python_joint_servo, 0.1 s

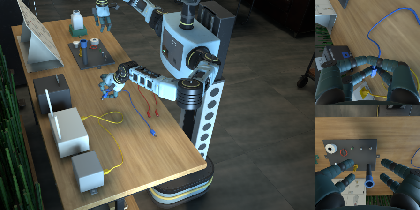R joints 106 89 -76 122 107 -114 -54, 336 -370 1040, 0 0 -100, 0 100 0, 54, tips 19 -35 118, 19 35 118, -19 35 118, -19 -36 118. L joints 105 48 -106 121 89 -43 31, 455 20 942, 28 -56 -78, -62 51 -59, 0, tips 19 4 109, 19 -8 109, -19 4 122, -19 26 131. Torso joints 625. Base. Camera 815 1183 1863, -37 -68 -64, -90 43 7
right.servo_j([1.844, 1.560, -1.330, 2.132, 1.864, -1.997, -0.935])
right.gripper.move(0.054)
right.move_thumb(0.019, -0.035, 0.118)
right.move_index(0.019, 0.035, 0.118)
right.move_middle(-0.019, 0.035, 0.118)
right.move_ring(-0.019, -0.036, 0.118)
left.servo_j([1.831, 0.837, -1.845, 2.119, 1.545, -0.743, 0.546])
left.gripper.move(0.000)
left.move_thumb(0.019, 0.004, 0.109)
left.move_index(0.019, -0.008, 0.109)
left.move_middle(-0.019, 0.004, 0.122)
left.move_ring(-0.019, 0.026, 0.131)
torso.move(0.625)
base.move(0.000, 0.000, 0.000)

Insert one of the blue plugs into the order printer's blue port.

right.move_ring(-0.019, -0.035, 0.118)
left.servo_j([1.738, 0.799, -1.828, 2.073, 1.484, -0.560, 0.404])
left.move_thumb(0.019, 0.003, 0.109)
left.move_index(0.019, -0.005, 0.107)
left.move_middle(-0.019, 0.013, 0.117)
left.move_ring(-0.019, 0.006, 0.125)
